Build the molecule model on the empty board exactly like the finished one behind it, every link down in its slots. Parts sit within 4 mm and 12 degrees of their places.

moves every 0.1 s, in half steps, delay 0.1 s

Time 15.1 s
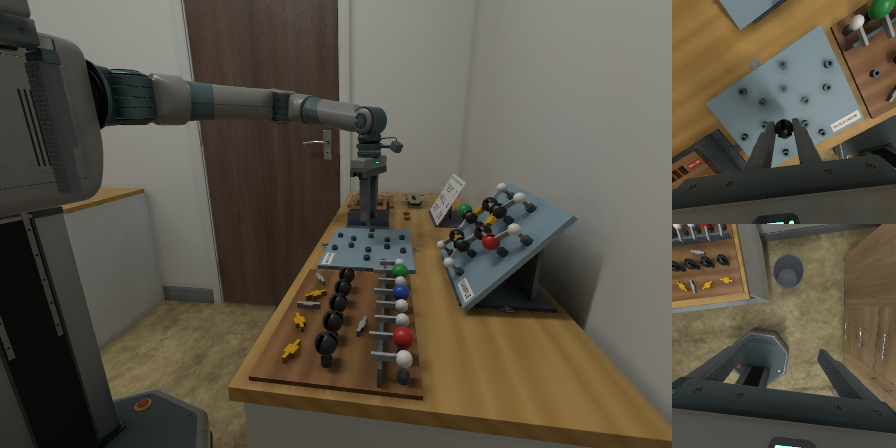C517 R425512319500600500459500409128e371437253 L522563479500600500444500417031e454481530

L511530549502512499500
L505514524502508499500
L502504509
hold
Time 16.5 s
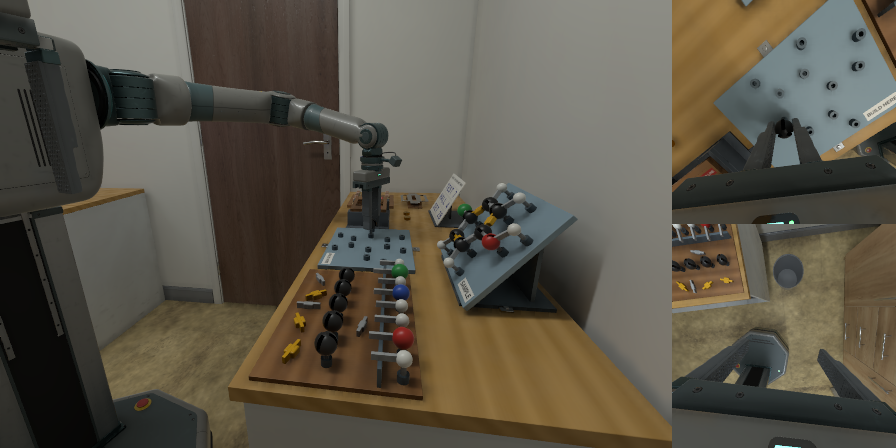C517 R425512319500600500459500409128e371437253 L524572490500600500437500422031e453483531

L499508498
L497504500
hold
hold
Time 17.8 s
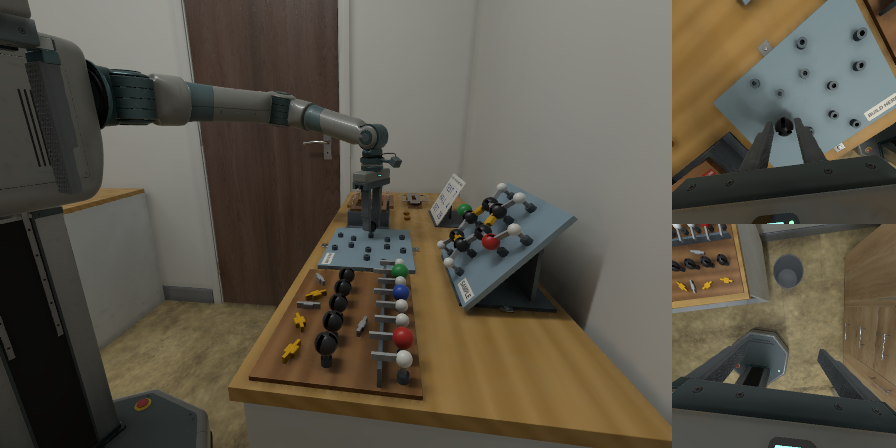C517 R425512319500600500459500409128e371437253 L524572490500600500437500422039e453483531

L491460477500504500500
L487476455500508500500
L480488423500514500500
L474494397500518500500e533494471
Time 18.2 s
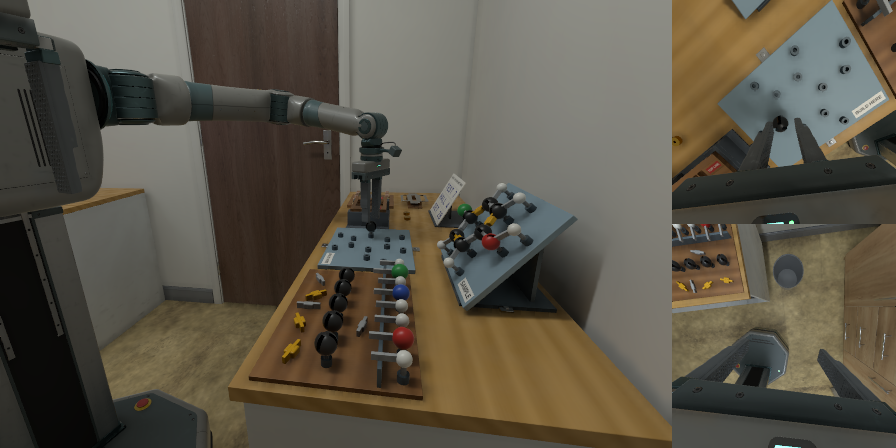C517 R425512319500600500459500409128e371437253 L523565487500600500435500424039e452482531

L469498381500522500500
L467498375500522500503
L466498373500522500500
L464498375498522501500
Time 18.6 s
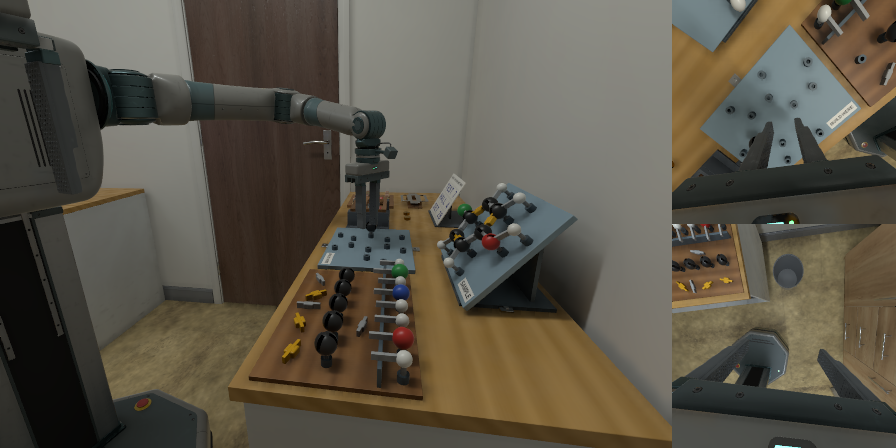C517 R425512319500600500459500409128e371437253 L519565468501600501427501432039e458481526

L464498375498524501500
L466498373498524501500e551498435
L466496373500524500500e554494425
L466496373500522500500
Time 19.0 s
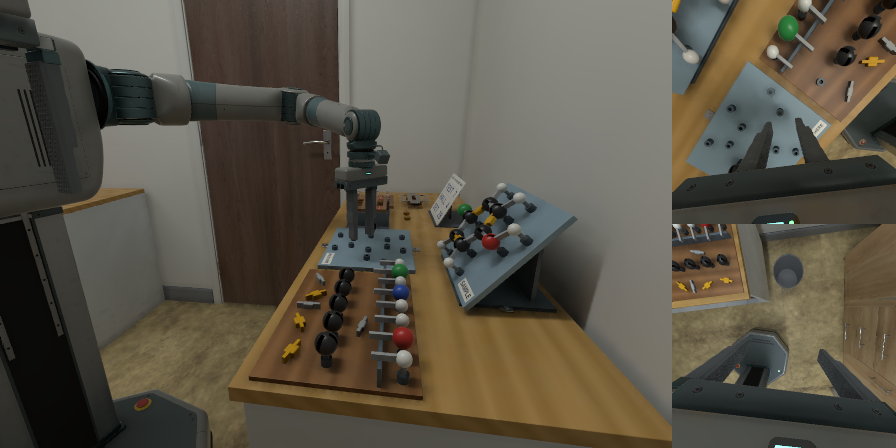C517 R425512319500600500459500409128e371437253 L513565446500600500418500443042e466482516

L466496373500522500500
L467498375497522500500
L469498384497522500500
L470502400498522501500e538502417
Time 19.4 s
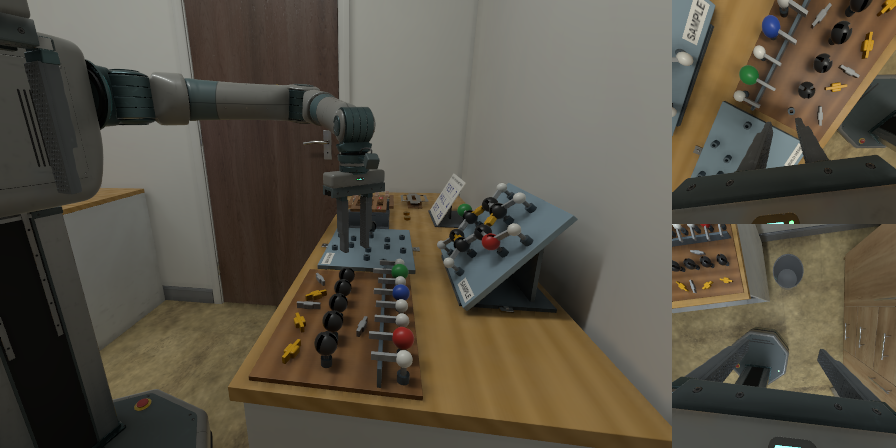C517 R425512319500600500459500409128e371437253 L508565424500600500411500454042e475481502

L478510424500516500500
L485524449500512500500
L490540473
L494548489
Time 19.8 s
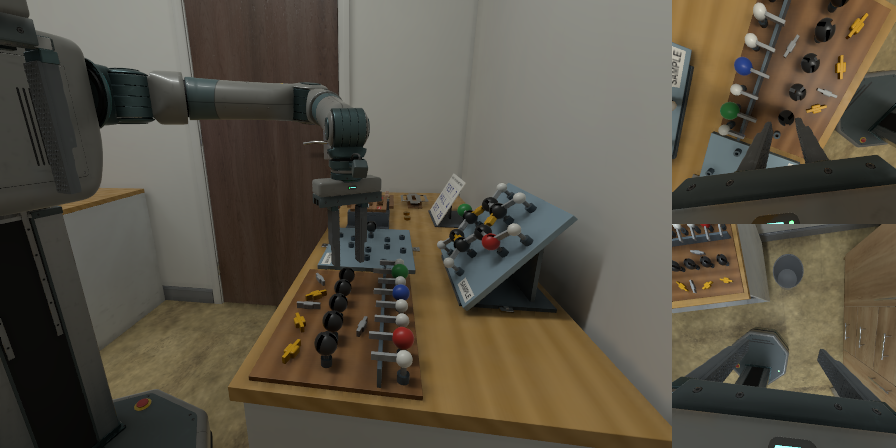C517 R425512319500600500459500409128e371437253 L504566410500600500407500464042e480482490

L498542497
L500528500
L498514501
hold
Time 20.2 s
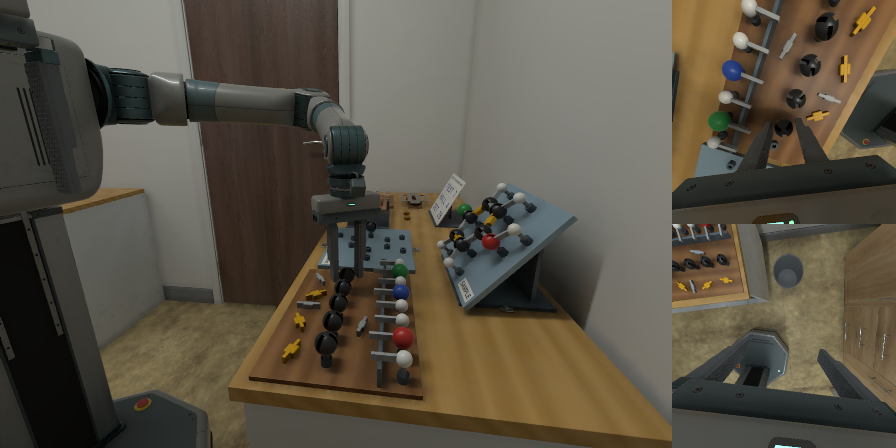C517 R425512319500600500459500409128e371437253 L504574408500600500406500465042e481486488

L498500501
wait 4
L498498501
hold
hold
L498498501500500500496
hold
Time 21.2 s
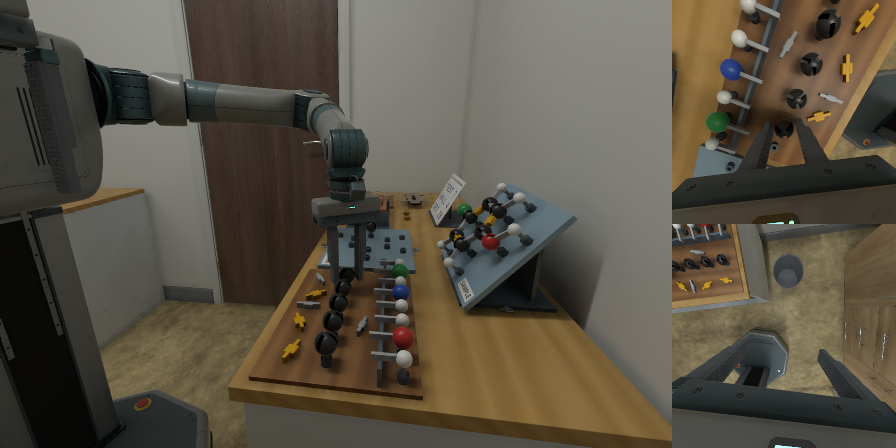C517 R425512319500600500459500409128e371437253 L504575408500600500406500465042e481487488

hold
L498498501500500500496
hold
L497498500500500500496
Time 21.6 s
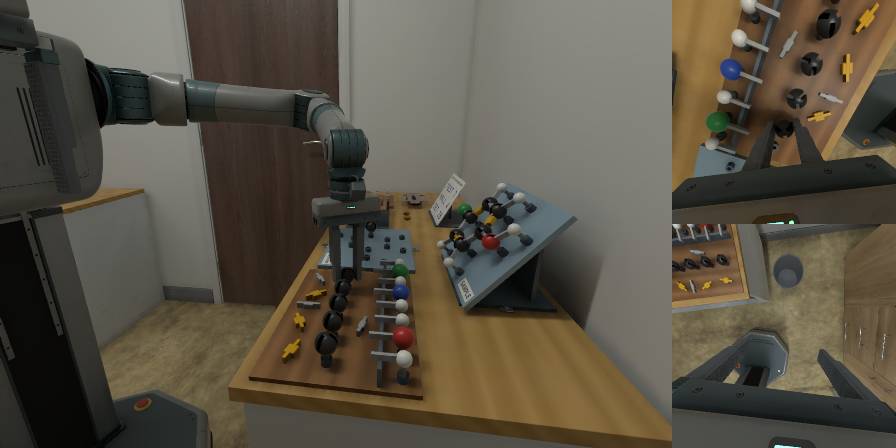C517 R425512319500600500459500409128e371437253 L504575409500600500406500465034e481487488

hold
L499498498499500498496
hold
hold
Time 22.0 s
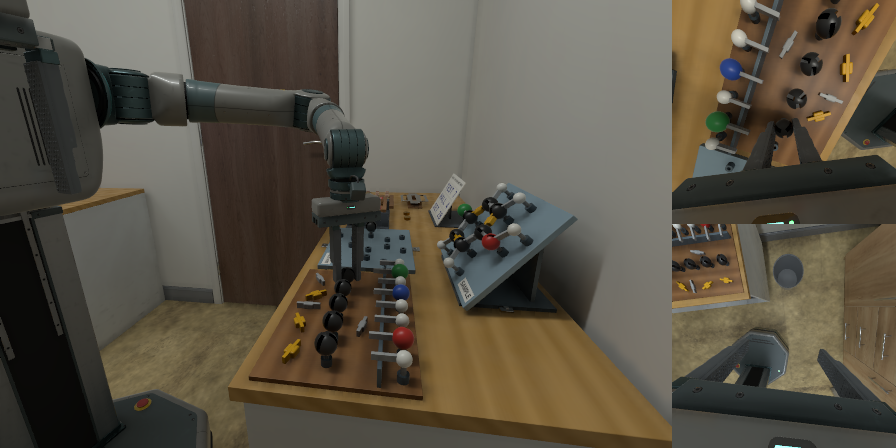C517 R425512319500600500459500409128e371437253 L504575408500600500406500465031e481487488

L498488501500500500500
L498472501
L498450501
L498428501
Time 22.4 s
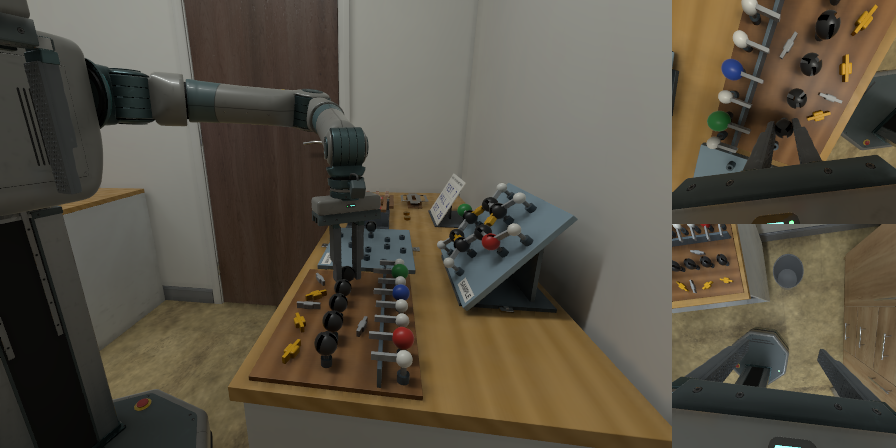C517 R425512319500600500459500409128e371437253 L504573409500600500406500465031e481486489

L503422510500498500500e498460511
L510430527500494500500
L521450554501490502500
L532472581501484502500
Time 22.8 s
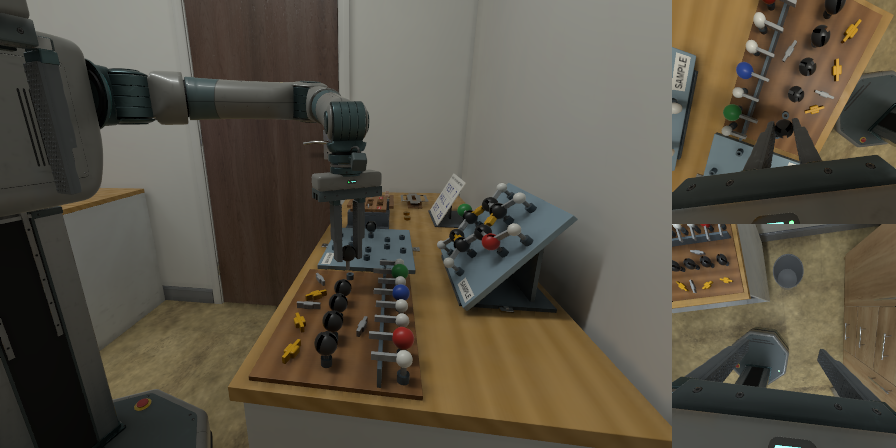C517 R425512319500600500459500409128e371437253 L505562410501600499407500464031e480480491

L541488599500480500500
L547496610500478500500
L546498613500478500500e465502563
L546498613500478500500e466498558
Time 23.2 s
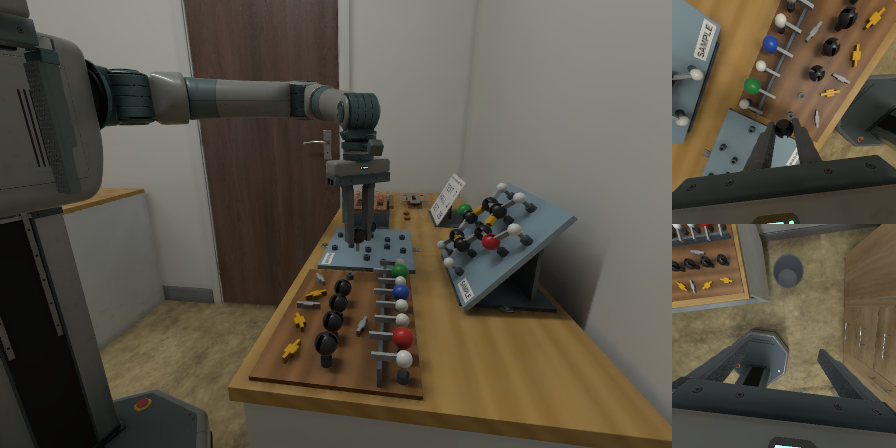C517 R425512319500600500459500409128e371437253 L511558425500600499411500454031e475479502

L546498613502478499500e468498551
L548498611502476499500e471498544
L547498610502476499500
L547500610502478499500
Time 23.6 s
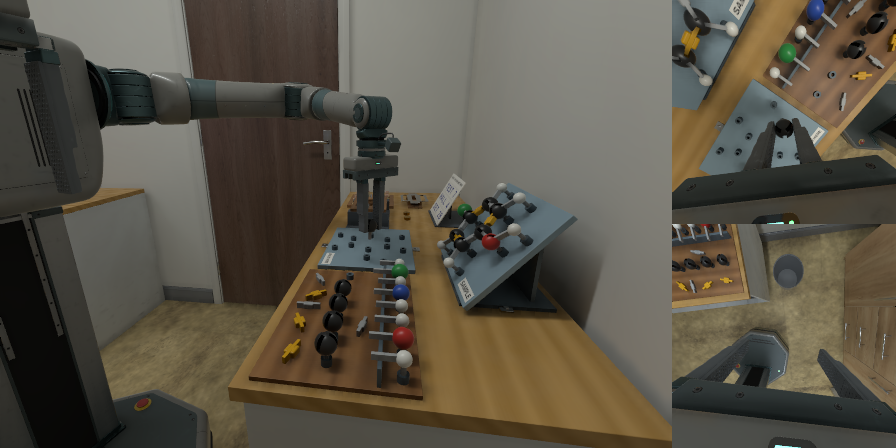C517 R425512319500600500459500409128e371437253 L520558445500600499418499443031e469479512

L545508611502478499500
L545522611502478499500
L544538607502478499500
L542548596500478497500
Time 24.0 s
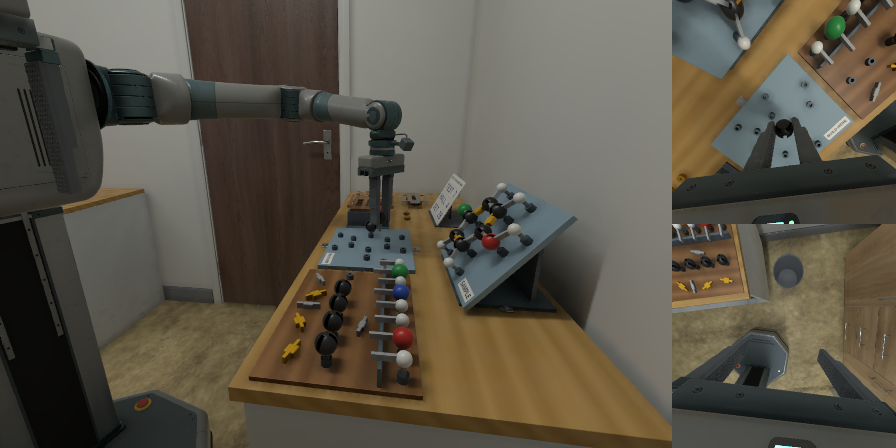C517 R425512319500600500459500409128e371437253 L528560464499600499427499432031e464480519

L533548578500482497500
L523536558500486497500e498508501
L512520533502492499500
L505508516
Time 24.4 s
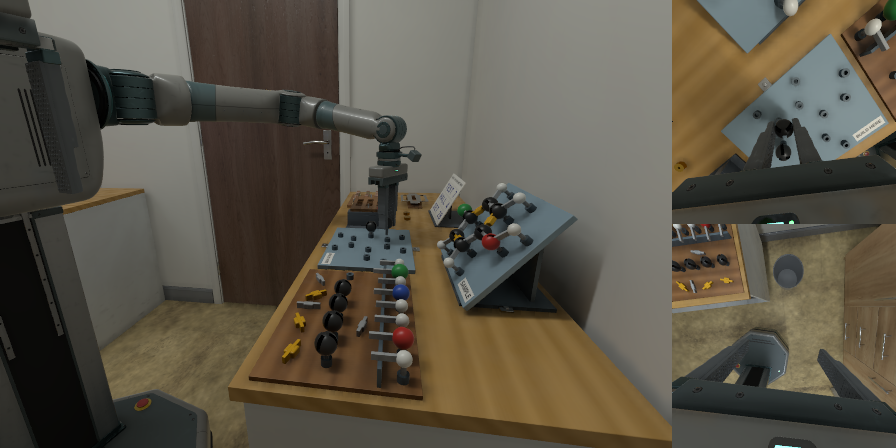C517 R425512319500600500459500409128e371437253 L535568479500600499435499424031e462483521

L501502504500498500500
hold
hold
L496496498
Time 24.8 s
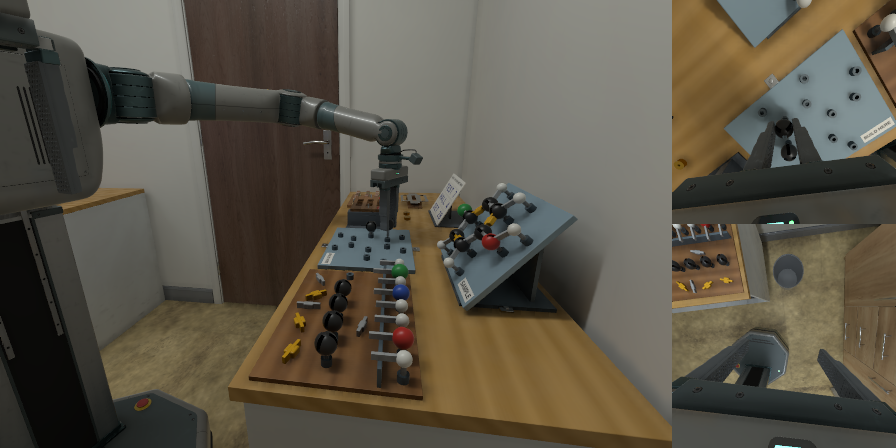C517 R425512319500600500459500409128e371437253 L536570481500600499436500423031e462483521

hold
L496496498502500499500
L496498498
L496502498
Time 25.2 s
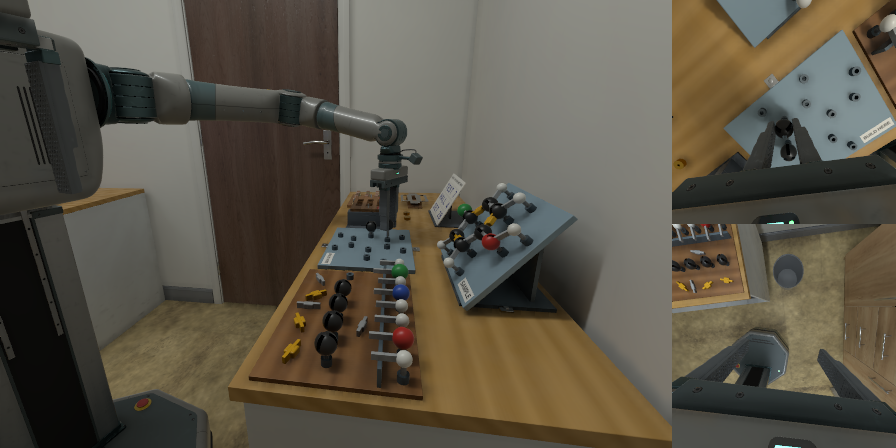C517 R425512319500600500459500409128e371436253 L536570481500600500437500423031e462483521

L497506500500500497500
L497508500
L497508500
L497508500
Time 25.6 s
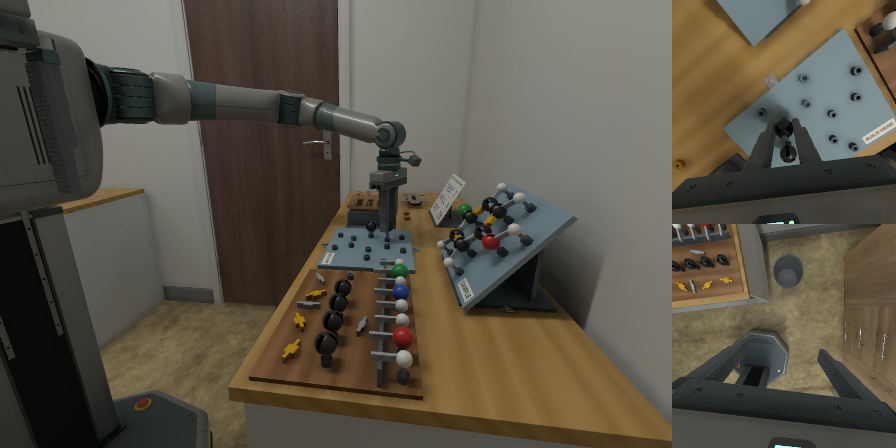C517 R425512319500600500459500409128e371436253 L536571481501600500437501423031e462483521

L497508500
L497508500
L497508500
hold
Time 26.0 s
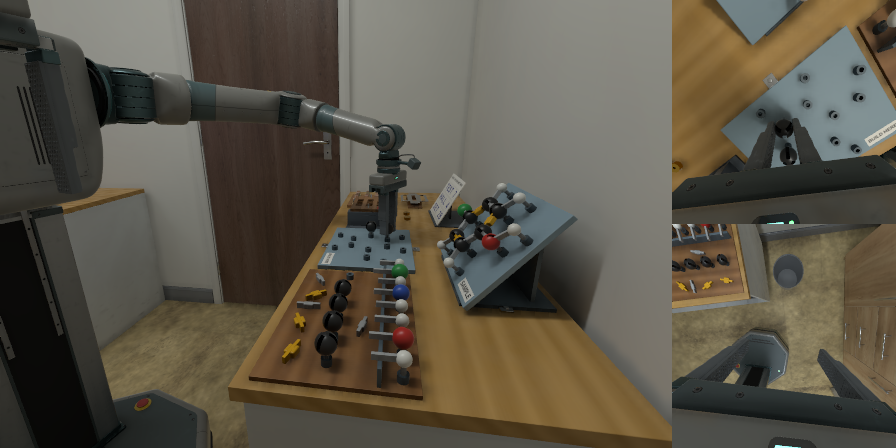C517 R425512319500600500459500409128e371436253 L536573481501600500437501423031e462484521

hold
hold
L499498498500500500510
L499498498500500500508
hold
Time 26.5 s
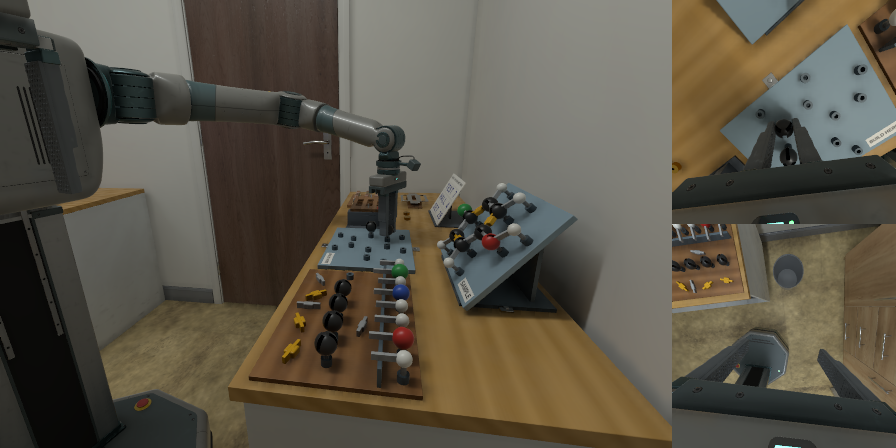C517 R425512319500600500459500409128e371436253 L536574481501600500437501423041e462484521

hold
L497494500
L497480500
L497464500
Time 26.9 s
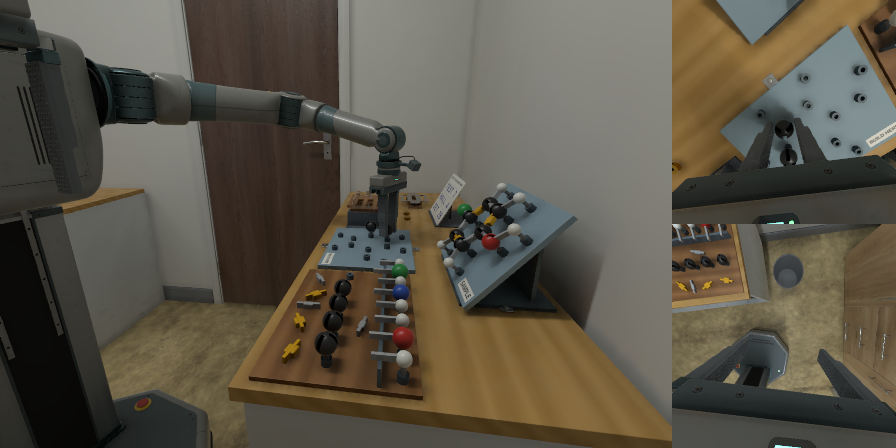C517 R425512319500600500459500409128e371436253 L536574481501600500437501423039e462484521

L496450498
L495446494
L489458478500502500500
L481476457501506502500
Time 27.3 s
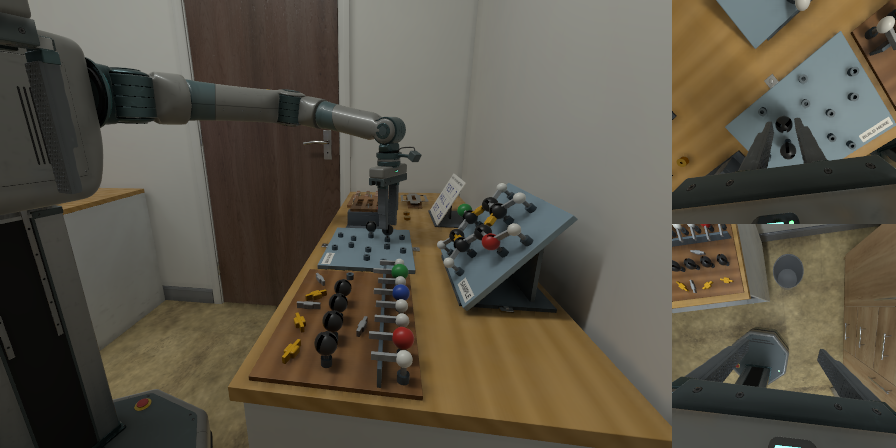C517 R425512319500600500459500409128e371436253 L536567480502600500437501423039e461482522

L471490427501512502500
Re501502502 L461496404500516500500e523494473
L455496389500520500500
L451496384500520500503
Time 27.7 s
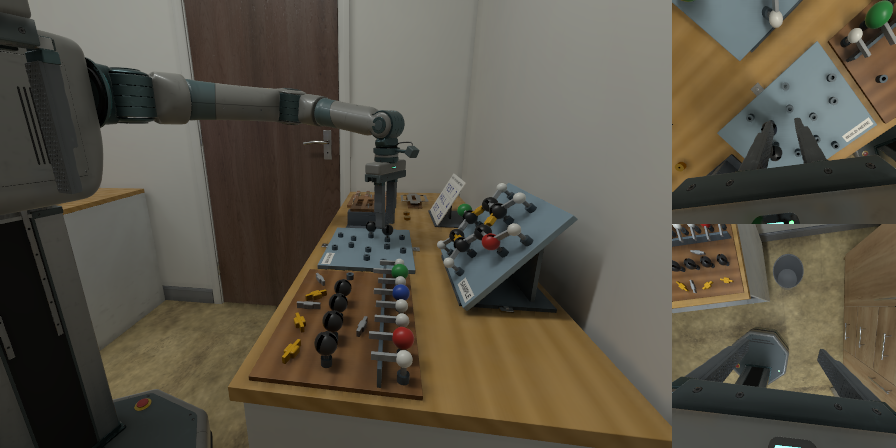C517 R425512319500600500459500409128e371437253 L532565470501600500432501426039e463482520

L452496381500520500500
L452498381498520501500
L452498381498520501500e540498443
L451498384500520503500
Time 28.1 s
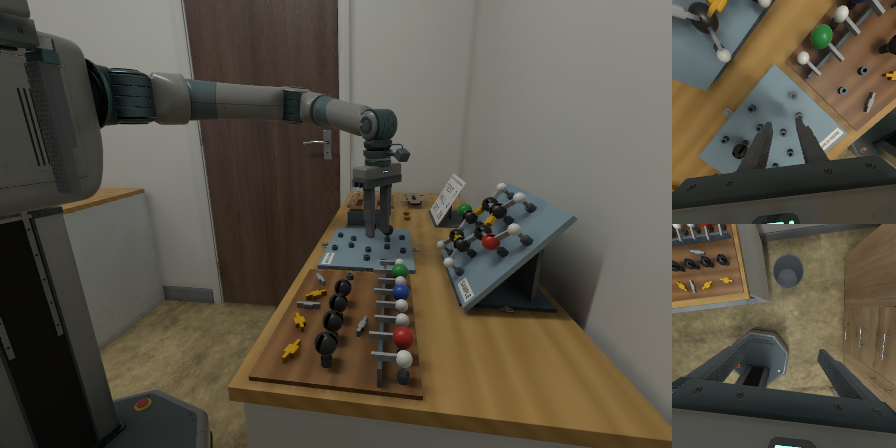C517 R425512319500600500459500409128e371436253 L524565450501600500424501435042e468481513

L451496384501520502500
L451496384500520500500
L450498383500520500500
L450498383498520501500e539500419
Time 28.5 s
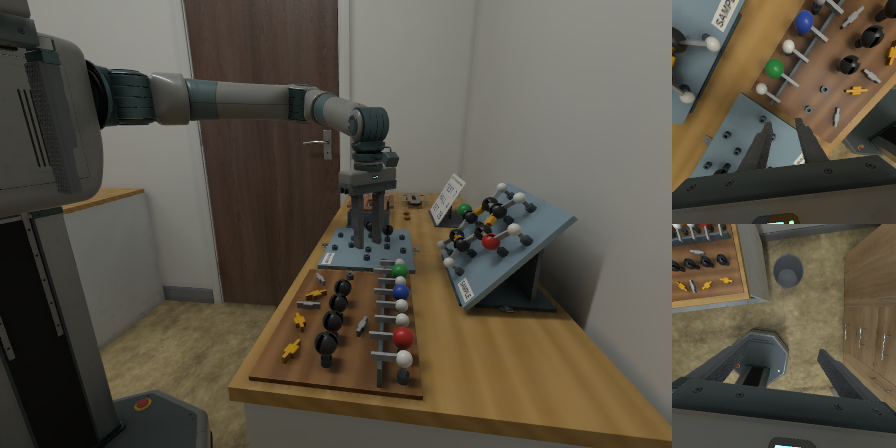C517 R425512319500600500459500409128e371437253 L516564430501600501417501445042e474481503

L452498381498520501500
L454496385498520501500
L456498393500518500500
L461500407500518500500
